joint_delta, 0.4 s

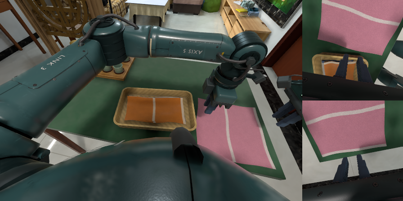R joints 103 76 -104 116 -88 88 -51, 383 -352 104, -1 -1 -100, 100 1 -1, 22. L joints 91 -7 -90 81 -88 90 -1, 383 -127 105, -1 1 -100, -100 -1 1, 22. Torso joints 285. Base. Head 12 52. Camera 103 16 455, 60 13 -79, 21 -98 0

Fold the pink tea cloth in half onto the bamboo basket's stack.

R492500497500494491500524 L495500495500495494500524 B500500500
